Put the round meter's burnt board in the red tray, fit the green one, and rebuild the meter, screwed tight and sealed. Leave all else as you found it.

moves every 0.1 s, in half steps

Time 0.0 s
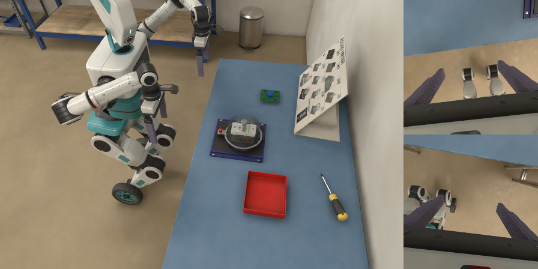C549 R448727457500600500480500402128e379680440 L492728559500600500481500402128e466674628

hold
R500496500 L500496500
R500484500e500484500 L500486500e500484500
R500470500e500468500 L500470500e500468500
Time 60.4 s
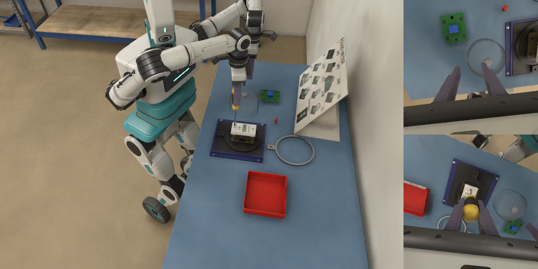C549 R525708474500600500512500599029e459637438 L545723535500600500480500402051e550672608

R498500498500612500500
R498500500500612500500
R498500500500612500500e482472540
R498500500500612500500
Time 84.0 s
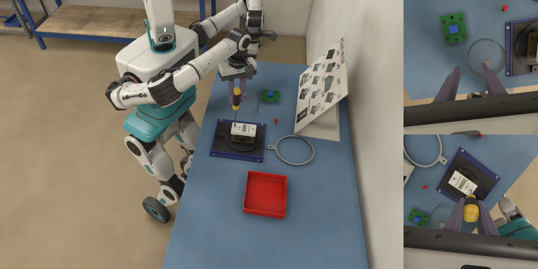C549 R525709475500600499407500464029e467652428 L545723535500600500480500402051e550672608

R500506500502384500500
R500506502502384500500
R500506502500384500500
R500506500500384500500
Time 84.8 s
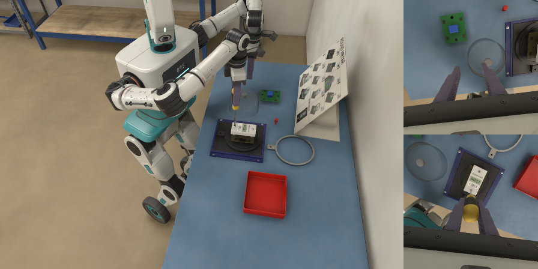C549 R524709475500600499507499400029e470660426 L545723535500600500480500402051e550672608

hold
R502498500502506500500
R502492502502522500500e492478506
R502490502502558500500e484462510
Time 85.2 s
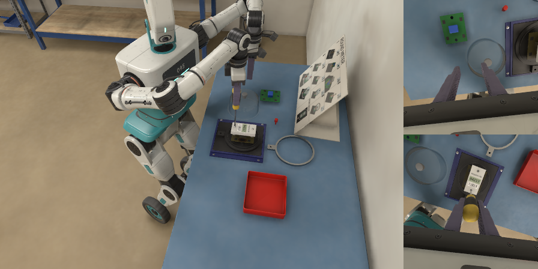C549 R525708475500600500494500400029e470658426 L545723535500600500480500402051e550672608

R500494502500594500500e484464510
R500498500500608500500
R502500500500612500500
R502500498500612500500e486474510
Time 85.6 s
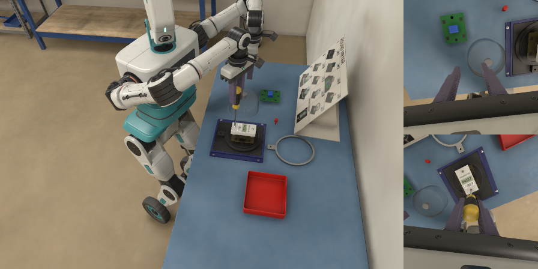C549 R525708475500600500422500437029e467652429 L545723535500600500480500402051e550672608

R502498500502612500500
R502498500502612498500
R500500498500612500500e484470514
R500498498500612500500
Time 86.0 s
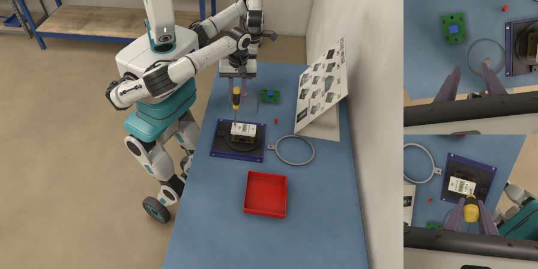C549 R525708474500600500402500518029e464646431 L545723535500600500480500402051e550672608

R502498500500612500500
R502500498500612500500
R500500498500612500500
R498500500500612500500
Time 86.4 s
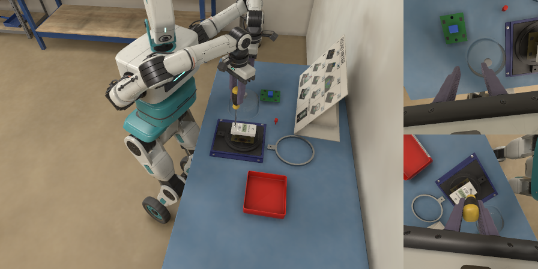C549 R525707474500600500449500586029e461640435 L545723535500600500480500402051e550672608

R498500500500612500500
R500498498500614500500
R500498498500614500500
R500500500500612500500e482470536
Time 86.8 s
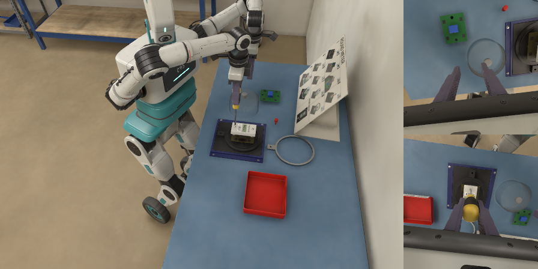C549 R525707474500600500533500594029e458635440 L545723535500600500480500402051e550672608

R498500500500612500500
R498498500498612500500
R498500500500612500500
R500500500500612500500e492488520
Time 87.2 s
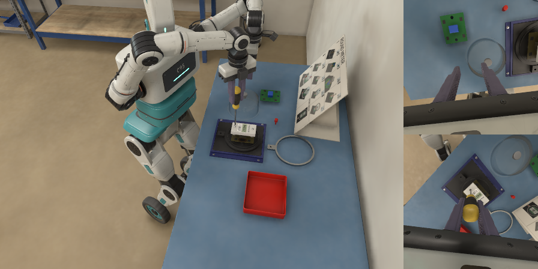C549 R525707474500600500593500536029e454629448 L545723535500600500480500402051e550672608

R498500500500604500500e500498506
R498506500500564500500e504504494
R500512500500514500500
R500510500500454500500
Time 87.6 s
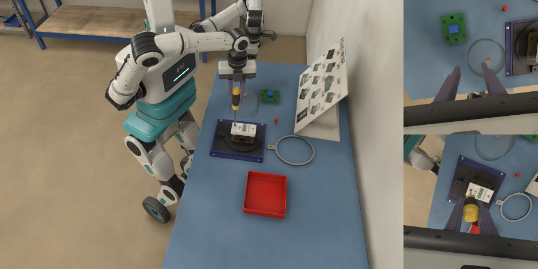C549 R524709474500600500600500505029e455629448 L545723535500600500480500402051e550672608

R502506500500408500500
R502506498500388500500
R502506498502384500500
R502506498500384500500
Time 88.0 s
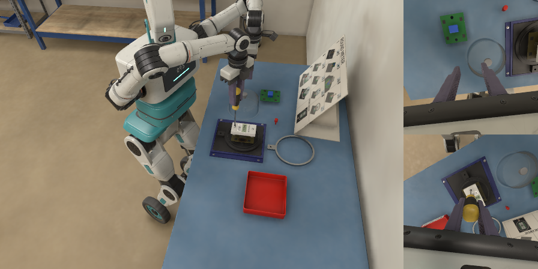C549 R525709474500600500564500577029e458635440 L545723535500600500480500402051e550672608

R502506500500384500500
R502506500500384500500
R502506498502384500500e514530474
R502506500502382500500
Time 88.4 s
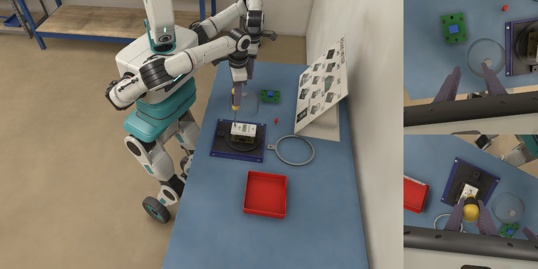C549 R525709474500600500482500598029e461642434 L545723535500600500480500402051e550672608

R502506500500382500500e512526482
R502506502500384500500e510520486
R502506500502384500500
R502506500502384500500
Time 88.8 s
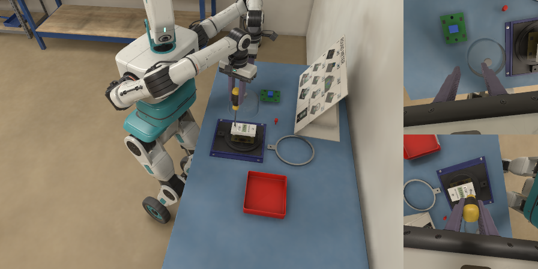C549 R525709474500600499413500549029e464647431 L545723535500600500480500402051e550672608

R502506500502384500500
R502506502502384500500e510526486
R500506502502384500500
R500506502500384500500
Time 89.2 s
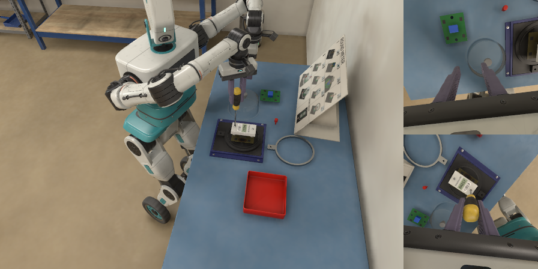C549 R525709475500600499406500465029e467653428 L545723535500600500480500402051e550672608

R500506500502382500500
R500506500502382500500
R498506500502384500500e508524490
R498506500500384500500
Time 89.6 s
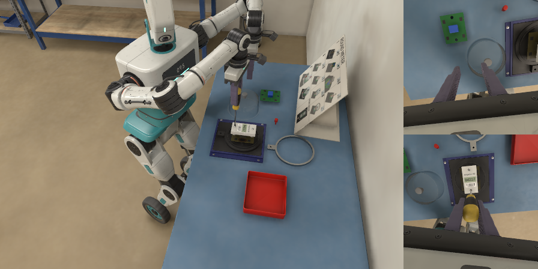C549 R525709475500600500467500406029e470658426 L545723535500600500480500402051e550672608

R500506500500392500500e500504498
R500506500500432500500
hold
R500506500500494500500
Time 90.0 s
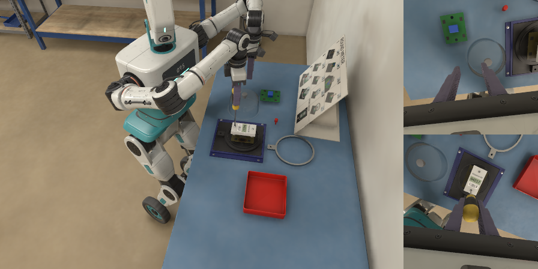C549 R524709475500600500507499400029e470659426 L545723535500600500480500402051e550672608

hold
hold
R502504500502504500500
R502500500502508500500
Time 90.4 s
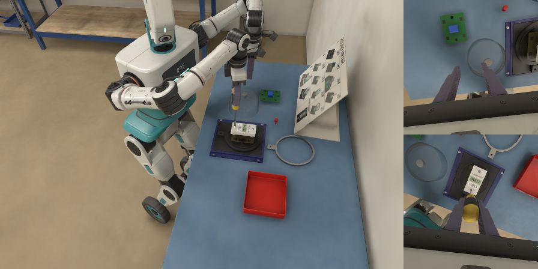C549 R524709474500600500505500400029e470659426 L545723535500600500480500402051e550672608

R500494500500508500500
R500486502500514500500
R500480502500550500500e490476508
R504478500500590500500e488468514
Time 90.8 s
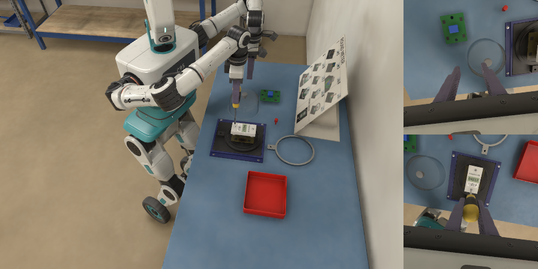C549 R525705475500600500477500403029e469656427 L545723535500600500480500402051e550672608

R526478494500606500500e498472524
R548482490502608500500e510478536
R556490490502608500500
R556496488500608498500
